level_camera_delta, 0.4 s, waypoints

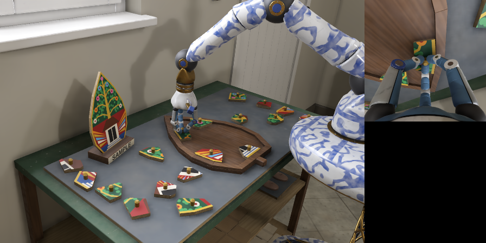R 36 600 1126, 1 100 0, -96 1 28, 7, tips 0 -11 146, 10 6 147, -10 6 146. Base. Camera 653, 3 45 89, 100 -6 0

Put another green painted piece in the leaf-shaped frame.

R499502500500500500493t500507497i491494495m507496496 B500500500
